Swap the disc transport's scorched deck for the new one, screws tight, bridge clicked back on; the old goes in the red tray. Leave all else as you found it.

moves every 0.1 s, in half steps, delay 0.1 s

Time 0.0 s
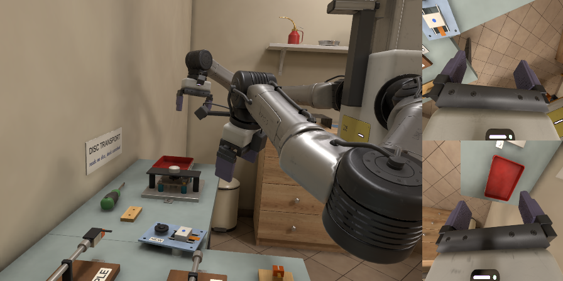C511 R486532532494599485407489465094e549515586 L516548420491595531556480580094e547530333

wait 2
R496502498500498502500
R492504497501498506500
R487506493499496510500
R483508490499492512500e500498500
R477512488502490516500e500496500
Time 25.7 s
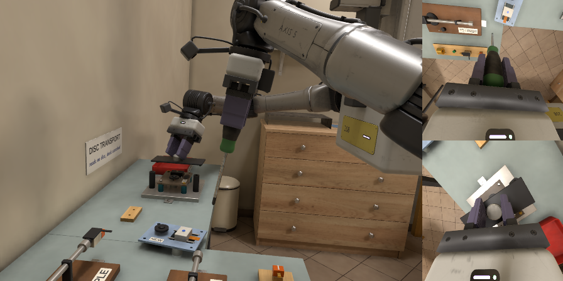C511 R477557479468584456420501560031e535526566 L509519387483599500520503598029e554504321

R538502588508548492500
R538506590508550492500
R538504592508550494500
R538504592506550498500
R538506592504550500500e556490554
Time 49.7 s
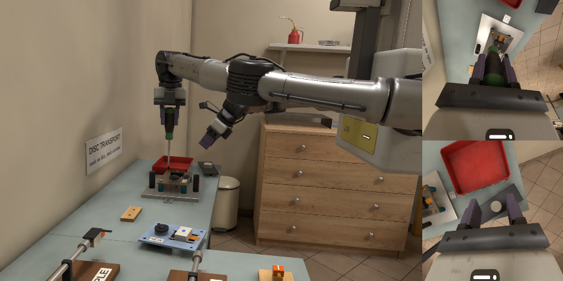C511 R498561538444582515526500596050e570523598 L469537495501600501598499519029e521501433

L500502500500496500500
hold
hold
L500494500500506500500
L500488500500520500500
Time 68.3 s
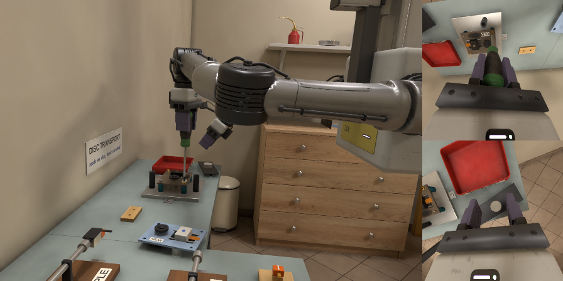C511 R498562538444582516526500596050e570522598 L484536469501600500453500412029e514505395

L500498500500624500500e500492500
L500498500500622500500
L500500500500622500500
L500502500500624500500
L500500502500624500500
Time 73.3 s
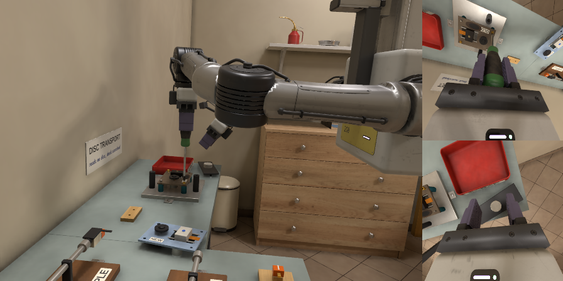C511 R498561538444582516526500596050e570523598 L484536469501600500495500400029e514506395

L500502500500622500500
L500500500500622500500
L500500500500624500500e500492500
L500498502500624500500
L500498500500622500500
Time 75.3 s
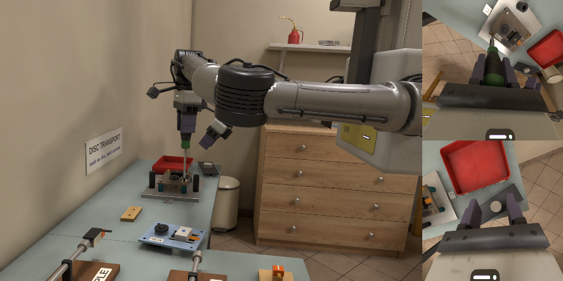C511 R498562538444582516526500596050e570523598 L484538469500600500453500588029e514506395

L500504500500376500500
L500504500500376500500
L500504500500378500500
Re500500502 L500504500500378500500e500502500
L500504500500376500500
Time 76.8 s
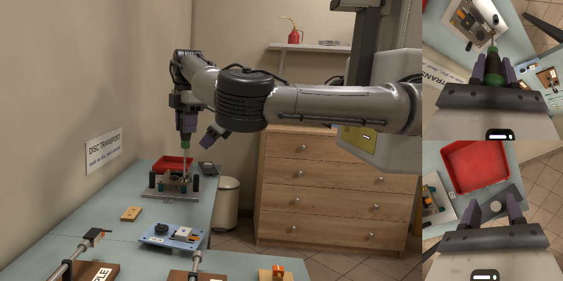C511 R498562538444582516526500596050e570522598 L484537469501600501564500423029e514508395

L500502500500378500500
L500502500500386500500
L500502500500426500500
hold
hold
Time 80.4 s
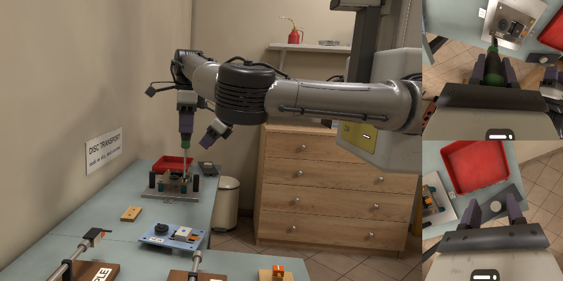C511 R498561538444582516526500596050e570523598 L484537469499600500485500599029e514506394

L500502500500376500500
L500502500500376500500e498498504
L500502500500378500500
L498502500500378500500
L500502500500378500500e500500500
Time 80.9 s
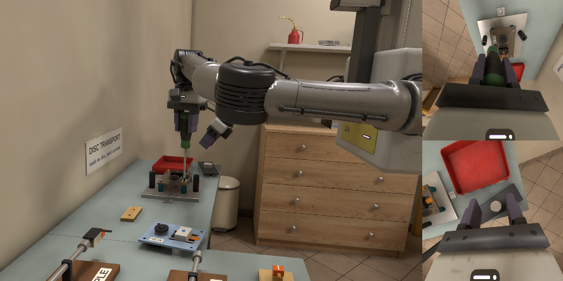C511 R498561538444582516526500596050e570523598 L484537469500600499405500530029e514505395

L500502500500376500500
L500502500500376502500
L500502500500378500500
L500502500500378500500e500498498
L500502500500378500500
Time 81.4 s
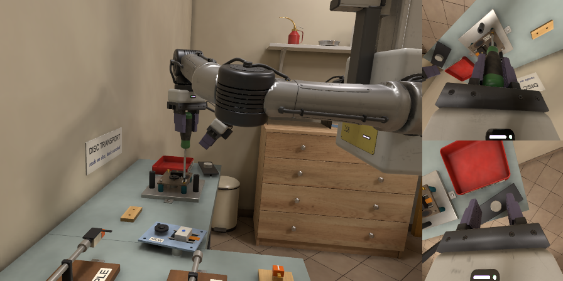C511 R498562538444582515526500596050e570523598 L484537469501600500431500427029e514506395

L500502500500378502500
L500502500500376502500
L500502500500376500500e500500498
L498502500500378500500
L500502500500378500500
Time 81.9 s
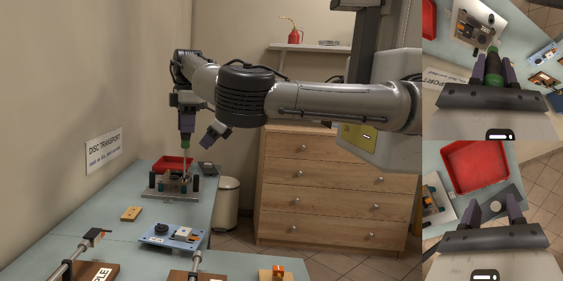C511 R498561538444582516526500596050e570523598 L484537469501600500535500406029e514506395

L500502500500376502500
L500502500500378502500e500498498
L500502500500386502500
L500502500500426502500
hold
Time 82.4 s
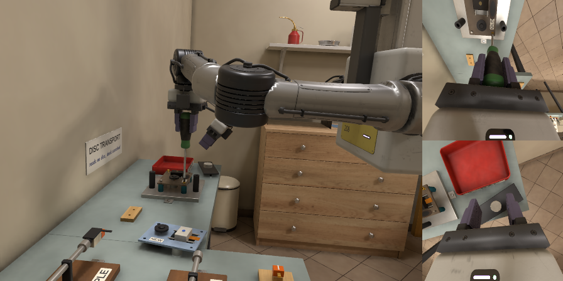C511 R498562538444582515526500596050e570523598 L484537469500600501599500488029e514506394

L498502500500496500500
hold
L500502500
hold
L500494500500506502500
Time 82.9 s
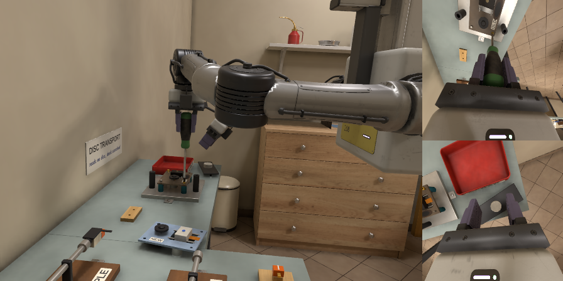C511 R498561538444582515526500596050e570523598 L484537469500600501600500501029e514507394

L500488500500520500500
L500488500500560500500
L498494500500598500500
L498498500500618500500
L500500500500622500500e500496502
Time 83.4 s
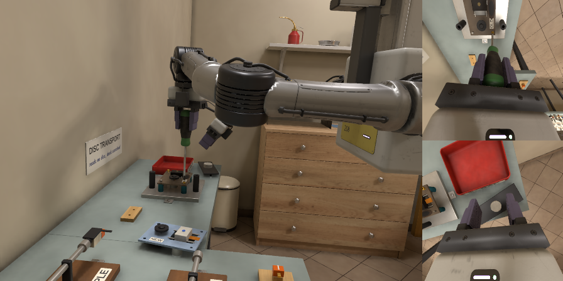C511 R498561538444582516526500596050e570523598 L484536469500600501592500462029e514506395

L500500500500624500500
L500498498500624500500
L500496500500624500500e500492500
L500500500500622500500
L498500500500622500500
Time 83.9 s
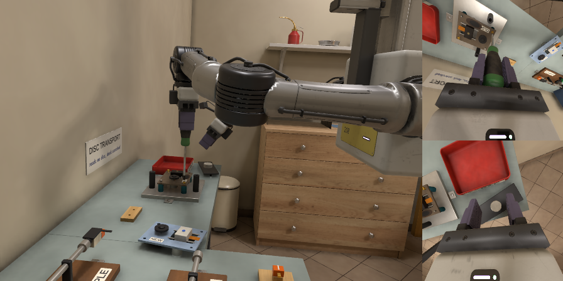C511 R498561538444582516526500596050e570523598 L484536469501600500506500400029e514505395

L500502500500624500500
L500498500500624500500
L500500500500622500500e500492500
L500500502500622500500
L500498500500624500500
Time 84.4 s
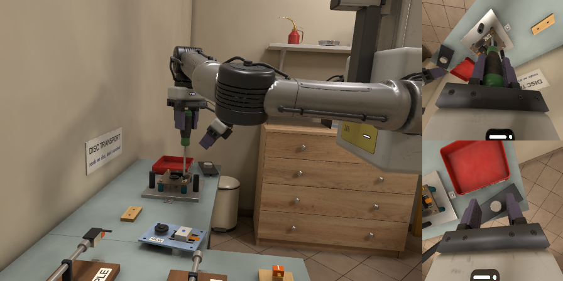C511 R498562538444582516526500596050e570523598 L484536469500600499413500451029e514505395

L500500500500624500500
L500500500500622500500
L500500500500622500500e500498500
L500500500500624500500
L500500500500624500500
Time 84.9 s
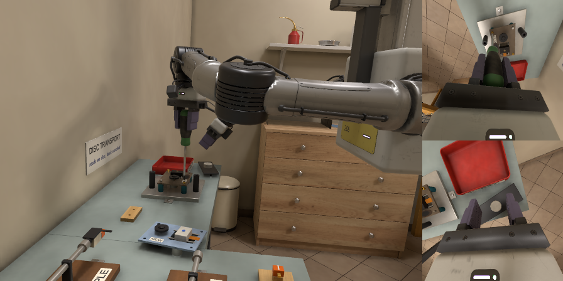C511 R498562538444582516526500596050e570523598 L484536469500600499418500557029e514505395

L500498500500622500500e500494498
L500502500500616500500
L500504500500602500500
L500510500500562500500
L500510500500516500500
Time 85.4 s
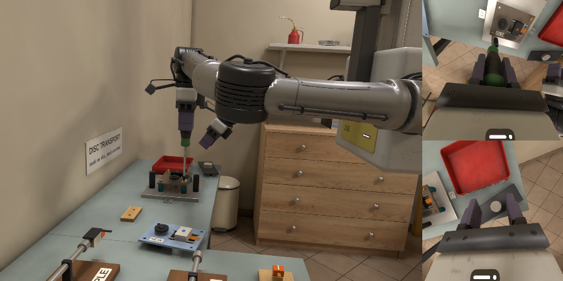C511 R498561538444582516526500596050e570523598 L484536469499600500509500600029e514505395

L500508500500454500500
L500504500500404500500e500496500
L500502500500382500500
L500502500500378500500
L500502500500378500500
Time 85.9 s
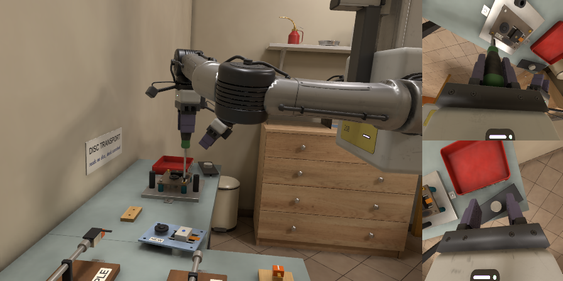C511 R498562538444582515526500596050e570523598 L484537469500600500463500593029e514505395

L500502500500376500500
L500502500500376500500e500498500
L500502500500376500500
L500502500500378500500
L500502500500378500500
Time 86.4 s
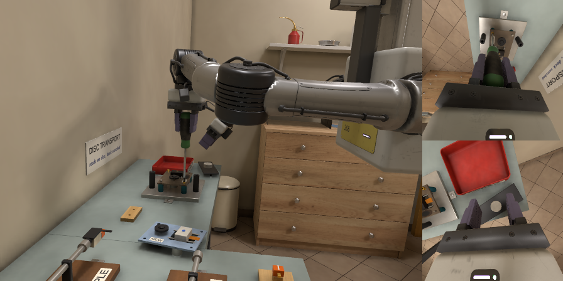C511 R498561538444582515526500596050e570523598 L484537469500600499400500508029e514506395

L500502500500378500500
L500502500500376500500e500498500
L500502500500376500500
L500502500500378502500
L500502500498378502500
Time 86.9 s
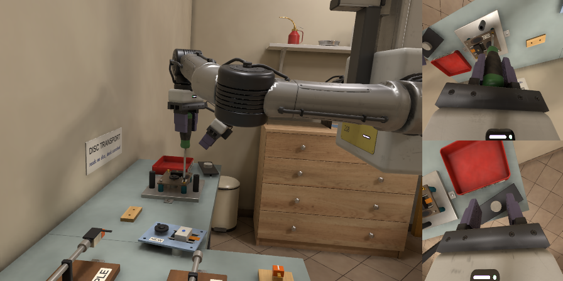C511 R498562538444582515526500596050e570523598 L484537469501600500449501414029e514506395

L500502500500376500500
L500502500500376500500e500498500
L500502500500378502500
L500502500500378502500
L500502500500378502500
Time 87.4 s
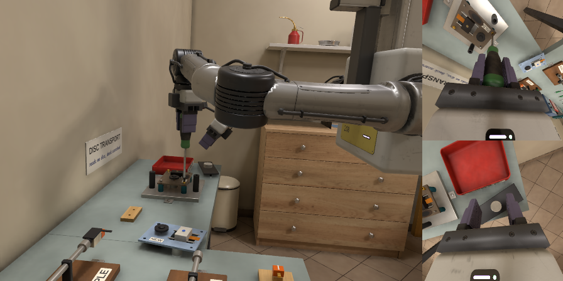C511 R498561538444582515526500596050e570523598 L484537469501600501555500416029e514507395

L500502500500376500500
L500502500500384500500e498502498
L500502500500426500500
hold
hold
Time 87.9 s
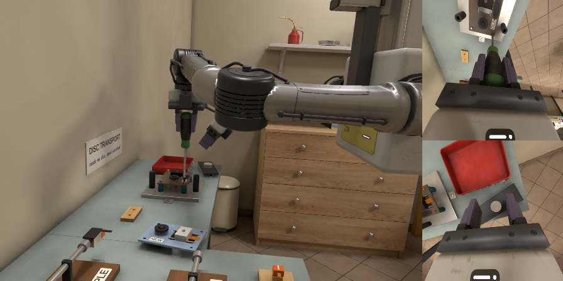C511 R498561538444582515526500596050e570523598 L484537469500600501600500499029e514508395

hold
L500494500500506500500
L500486500500518500500
L500486500500558500500
L498494500500600502500
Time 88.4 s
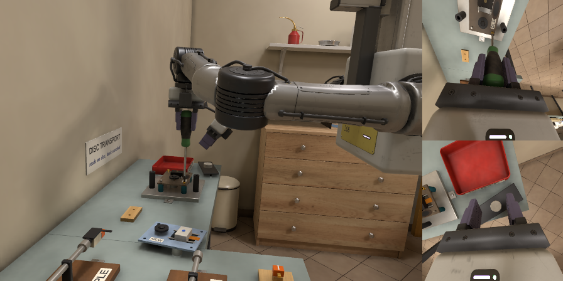C511 R498562538444582516526500596050e570523598 L484536469500600501600500491029e514507395

L498498500500620500500
L500500500500622500500e500490500
L500500500500622500500
L500498498500622500500
L500500500500624500500
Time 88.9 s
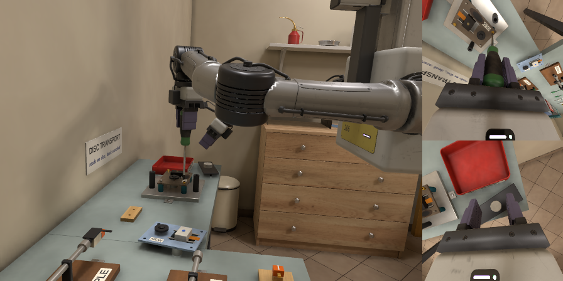C511 R498561538444582516526500596050e570523598 L484535469501600500539500408029e514506395

L500500500500624500500
L500500500500624500500
L500500500500622500500e500490500
L498500502500622500500
L498498500500622500500
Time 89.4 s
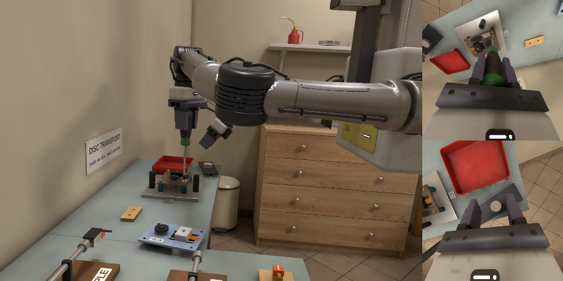C511 R498561538444582515526500596050e570523598 L484535469500600500434500425029e514506395

L500500500500624500500
L502500500500624500500
L500500500500624500500
L500498500500624500500e500494500
L500498500500622500500
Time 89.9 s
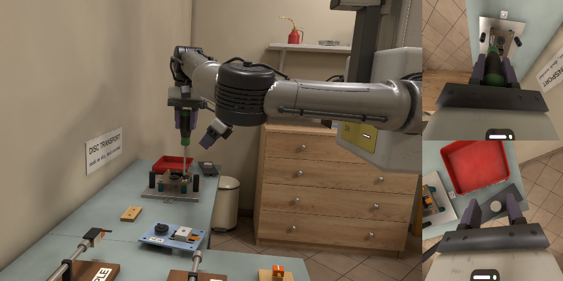C511 R498562538444582515526500596050e570523598 L484535469500600499404500527029e514506395

L500498500500622500500
L500500500500622500500
L500500500500622500500e500494498
L500502500500616500500
L500504500500602500500
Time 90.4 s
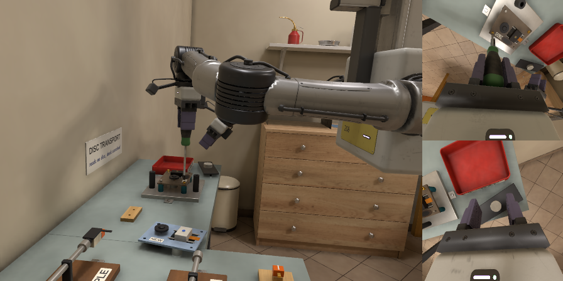C511 R498561538444582516526500596050e570523598 L484535469499600500481500598029e514505395

L500510500500562500500
L500510500500516500500
L500508500500458500500
L500504500500410500500
Re500502500 L500500500500388500500e500498500
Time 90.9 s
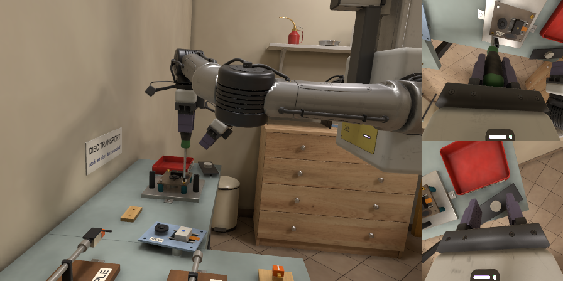C511 R498561538444582516526500596050e570523598 L484537469499600500497500600029e514506395

L500500500500384500500
L500500500500384500500
L500500500500384500500
L498500500500384500500e500500502
L498500500500384500500
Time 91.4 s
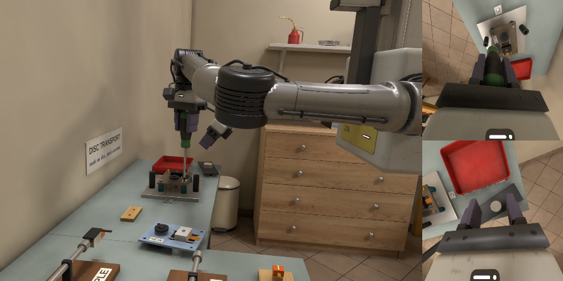C511 R498561538444582516526500596050e570523598 L484537469500600500412500547029e514507395

L500500500500384500500
L500500500498384502500e500496500
L500500500500384502500
L498500500500384500500
L498500498500384500500
